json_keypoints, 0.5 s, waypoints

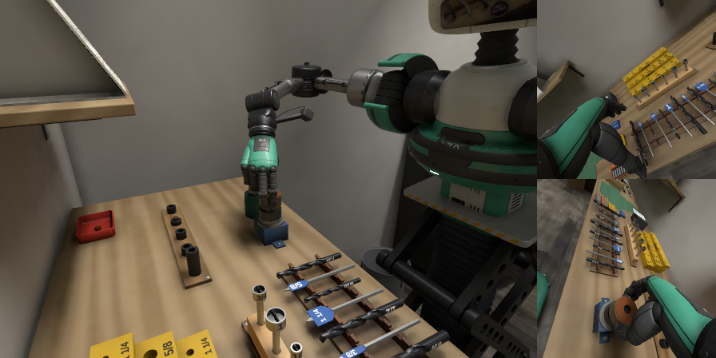R 439 -189 958, -1 1 -100, 50 87 0, 42, tips 15 16 124, 24 74 125, 6 73 125, -10 43 56, -22 42 51. L 392 325 1103, 0 0 -100, -100 0 0, 96, tips 15 12 123, 21 -106 124, 4 -106 125, -13 -107 122, -28 -104 102. Base. Camera 711 364 1247, -41 -84 -37, -89 45 -2
{"right": {"points": [439.8, -190.1, 1077.9, 423.7, -216.5, 957.8, 454.6, -162.3, 958.0], "thumb": [14.5, 16.3, 124.3], "index": [23.7, 74.5, 125.3], "middle": [5.6, 72.9, 125.0], "ring": [-10.3, 43.1, 56.2], "little": [-22.1, 41.5, 50.5]}, "left": {"points": [391.7, 324.5, 1222.7, 333.6, 324.5, 1102.7, 449.6, 324.5, 1102.7], "thumb": [15.0, 12.0, 123.1], "index": [21.1, -105.7, 124.2], "middle": [4.0, -106.2, 125.3], "ring": [-12.6, -106.9, 121.5], "little": [-28.2, -104.4, 102.2]}, "base": [0.0, 0.0, 0.000]}

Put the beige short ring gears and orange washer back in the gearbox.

{"right": {"points": [440.6, -189.4, 1070.2, 426.2, -213.2, 950.2, 453.4, -164.5, 950.2], "thumb": [14.6, 18.3, 124.3], "index": [23.7, 73.5, 125.3], "middle": [5.6, 72.5, 125.1], "ring": [-10.5, 42.9, 56.0], "little": [-21.7, 41.6, 50.4]}, "left": {"points": [391.5, 324.5, 1222.7, 333.5, 324.5, 1102.7, 449.5, 324.5, 1102.7]}, "base": [0.1, 0.0, 0.000]}
